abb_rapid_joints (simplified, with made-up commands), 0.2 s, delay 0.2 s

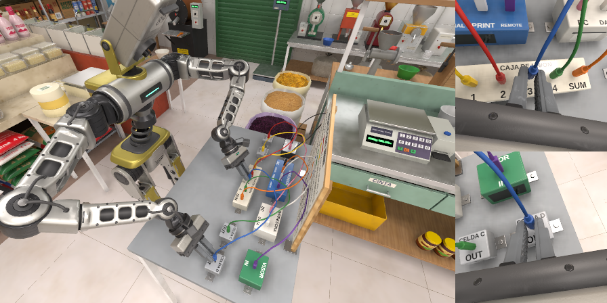R joints 82 70 -112 113 23 -46 84, 502 -330 70, 71 -6 -71, -9 -100 0, 12. L joints 92 18 -121 105 31 -58 101, 502 8 76, 67 -20 -72, -28 -96 0, 11. Torso joints 468. Base. Camera 638 -545 747, -28 67 -69, 92 39 1
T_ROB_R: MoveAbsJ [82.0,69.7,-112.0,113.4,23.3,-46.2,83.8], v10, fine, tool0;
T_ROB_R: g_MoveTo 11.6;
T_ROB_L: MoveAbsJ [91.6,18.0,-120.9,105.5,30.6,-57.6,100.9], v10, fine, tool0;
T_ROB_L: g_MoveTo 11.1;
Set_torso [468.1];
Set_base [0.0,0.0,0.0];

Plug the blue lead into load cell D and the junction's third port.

T_ROB_R: MoveAbsJ [80.0,69.0,-111.9,112.1,21.1,-45.3,85.5], v40, fine, tool0;
T_ROB_R: g_MoveTo 0.0;
T_ROB_L: MoveAbsJ [89.9,17.7,-121.2,104.3,29.0,-57.2,101.3], v40, fine, tool0;
T_ROB_L: g_MoveTo 0.1;
